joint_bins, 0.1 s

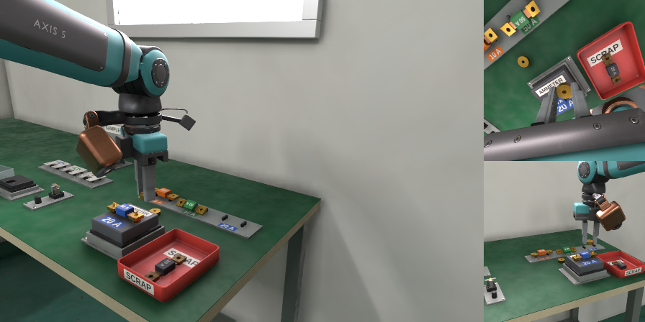R joints 6 2 103 0 74 -149, 670 -64 105, 1 0 -100, -60 -80 -1, 23. Camera 163 -385 359, 92 24 -31, 27 -96 4

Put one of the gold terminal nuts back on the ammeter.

128 127 130 128 129 117 1
